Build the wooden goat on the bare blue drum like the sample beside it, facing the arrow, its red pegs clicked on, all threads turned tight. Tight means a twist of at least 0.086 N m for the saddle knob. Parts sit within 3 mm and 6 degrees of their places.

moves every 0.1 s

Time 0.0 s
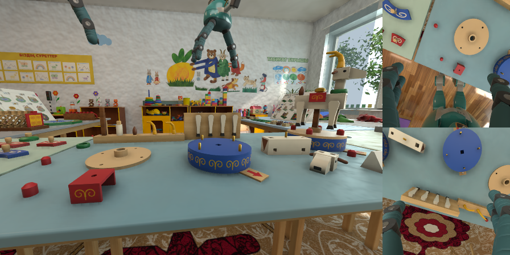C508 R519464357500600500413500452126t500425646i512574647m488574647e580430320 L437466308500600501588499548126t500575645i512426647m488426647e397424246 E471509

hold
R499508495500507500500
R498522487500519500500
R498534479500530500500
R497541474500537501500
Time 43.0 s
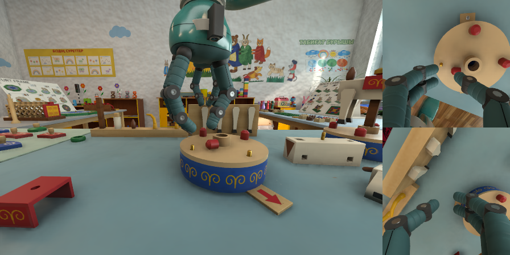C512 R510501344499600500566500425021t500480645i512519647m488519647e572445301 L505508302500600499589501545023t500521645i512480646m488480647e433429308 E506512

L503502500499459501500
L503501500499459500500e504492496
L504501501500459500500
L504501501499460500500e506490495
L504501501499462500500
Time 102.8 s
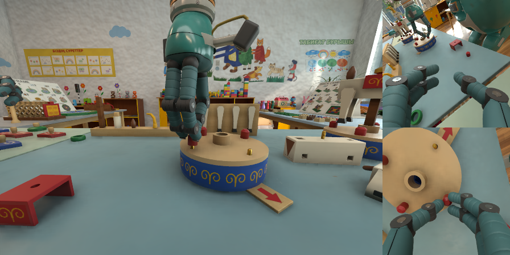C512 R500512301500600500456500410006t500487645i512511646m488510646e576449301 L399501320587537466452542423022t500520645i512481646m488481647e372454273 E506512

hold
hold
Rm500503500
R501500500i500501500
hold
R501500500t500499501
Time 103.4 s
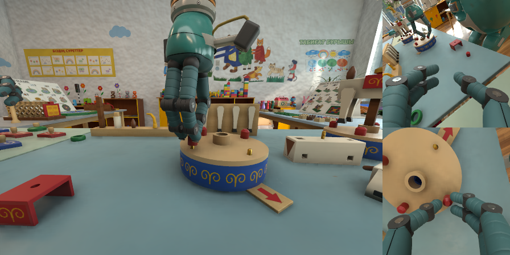C512 R501512301500600500456500410012t500485645i512514646m488514646e576449301 L399501320587537466452542423022t500520645i512481646m488481647e372454273 E506512

Rt500502501i500496501m500497501
Rt500503501
Rt500501500i500499500m500501500
Rt500504499i500497499m500498499
Rm500498499
hold
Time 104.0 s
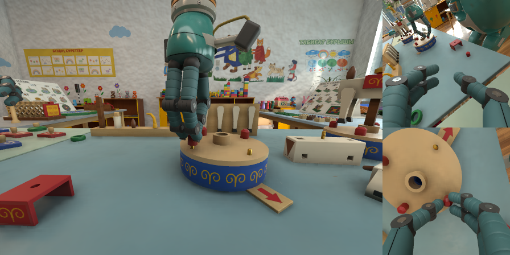C512 R501512301500600500456500410006t500488645i512511647m488512646e576449301 L399501320587537466452542423022t500520645i512481646m488481647e372454273 E506512

hold
Rt500503499i500497499m500498500
R500502500t500505498i500496498m500497499
R500509500
R500516500m500497499
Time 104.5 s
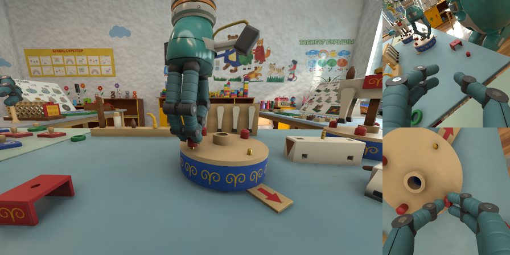C512 R501513302500600500456500410004t500489645i512510646m488510646e576449301 L399501320587537466452542423022t500520645i512481646m488481647e372454273 E506512

R500514499
R500509499
Rt500506498i500496499m500496499
Rt500507498i500495499
Rt500508497m500495499
R500503500t500509496i500494498m500495498
R500500500
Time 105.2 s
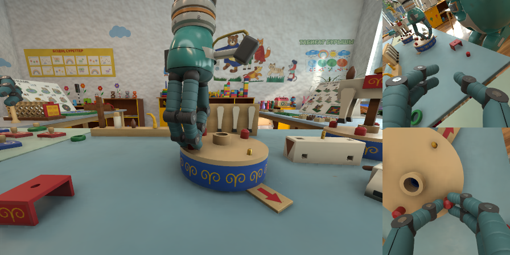C512 R501515302500600500456500410004t500488645i512510646m488510646e576451302 L399501320587537466452542423022t500520645i512481646m488481647e372454273 E506512

R500497500t500510496i500493498m500493498
R500492500t500511495i500492497m500492497
R500487499t500508497i500494498m500494498
R500484500t500503499i500498499m500498499
R500486500t500499500i500501500m500501500
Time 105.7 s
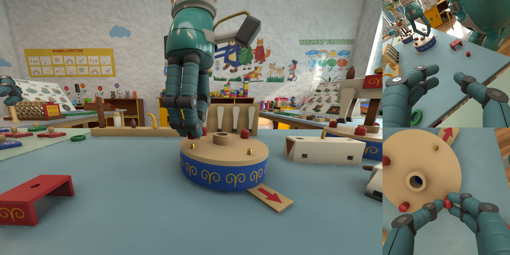C512 R501510301500600500456500410005t500488645i512511646m488511646e576449301 L399501320587537466452542423022t500520645i512481646m488481647e372454273 E506512

R500490500t500497500i500502500m500502500
R500493500t500496500i500503500m500503500
R500496500t500496499i500504499m500504499
Rt500495500i500506500m500506500
hold
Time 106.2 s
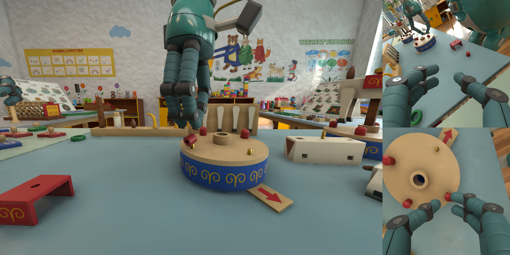C512 R501507301500600500456500410017t500482645i512516646m488516646e576447301 L399501320587537466452542423022t500520645i512481646m488481647e372454273 E506512

hold
Ri500502500
Rt500499500
Ri500501500m500501500
hold
